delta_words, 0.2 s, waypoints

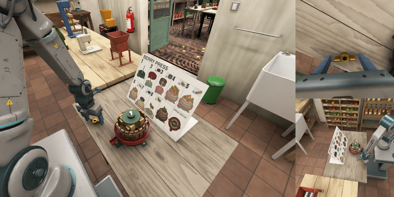R -284 562 447, 0 100 0, 95 0 -30, 80. Base. Camera 582, 0 67 74, 100 0 0

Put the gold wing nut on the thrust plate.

R right 0 close 37 B500500500
